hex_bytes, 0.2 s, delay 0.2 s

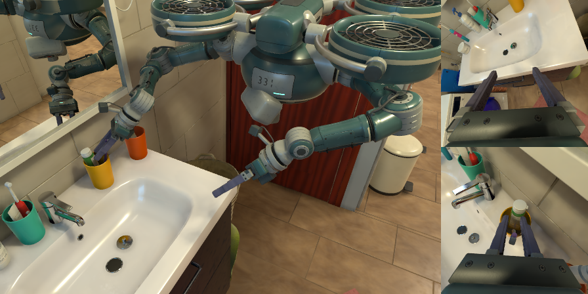R -392 645 772, -69 70 -20, -29 0 96, 26. L 7 606 581, -74 67 4, 43 42 80, 80. Camera 778, -1 63 78, 100 1 0

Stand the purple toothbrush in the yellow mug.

87780B6C6800800800AE5800800800800800800009
